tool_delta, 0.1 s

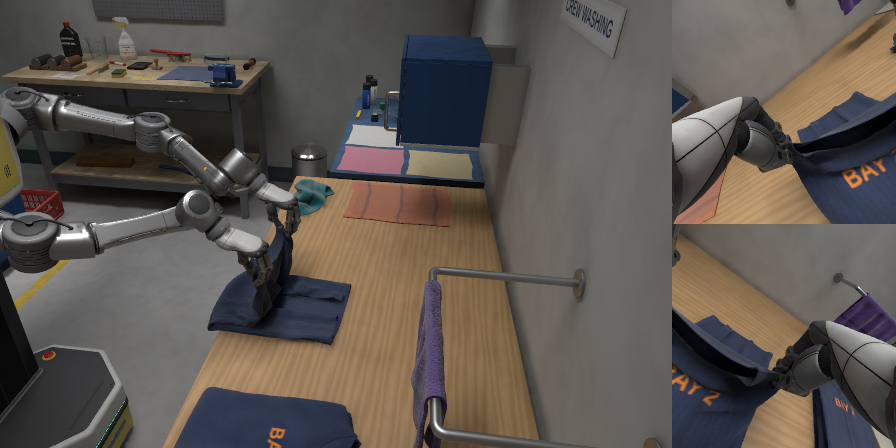R -184 776 1054, 17 99 -4, 96 -17 -22, 0, tips 16 38 135, 25 52 135, 9 55 137, -11 52 132. L -131 773 1263, 17 98 -5, -96 17 23, 0, tips 16 -39 135, 25 -52 135, 9 -54 136, -11 -51 131. Base. Camera 1749, 0 51 86, 100 -1 0

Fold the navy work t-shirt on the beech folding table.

R500491498500500500501t505539482i494481490m496485492r500501500 L500509498500500500500t505462482i495519490m496513493r500500500 B508499500
